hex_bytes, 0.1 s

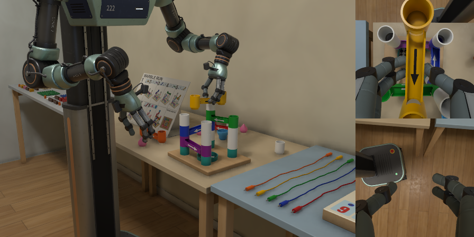R -119 331 1048, 26 94 24, 71 -1 -70, 55, tips 0 -37 146, 12 35 147, -12 36 146. L 124 309 1428, -32 92 -23, -58 1 81, 22, tips 0 20 145, 12 -19 146, -12 -19 147. Base. Camera 566, 0 26 96, 100 1 0

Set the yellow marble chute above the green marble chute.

8008008008008008008E58008008008008008008008008007F279581C800800800F0F800800800800800800800800800800800800
